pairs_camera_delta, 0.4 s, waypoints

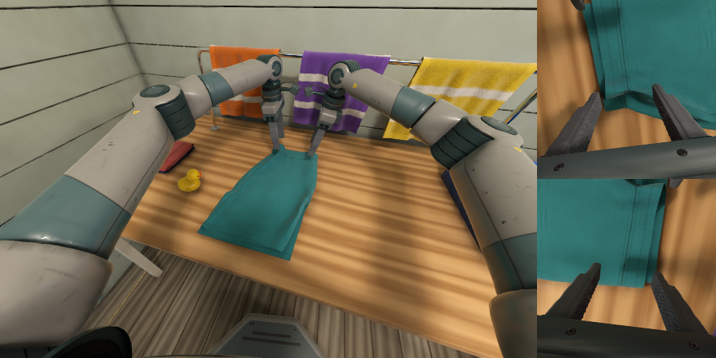R 174 -128 703, -16 66 73, 28 -68 68, 73. L 43 -157 728, 17 72 67, -28 69 -67, 73. Base. Head 5 45. Camera 491, 0 -70 -71

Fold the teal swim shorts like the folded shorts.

R: position x=+1 y=+22 z=+12 rotation rx=+0.0 ry=+0.0 rz=-0.1 | L: position x=+27 y=+31 z=+8 rotation rx=-2.8 ry=+6.7 rz=-6.6 | base forward=+0 left=+0 turn_left=+0.0
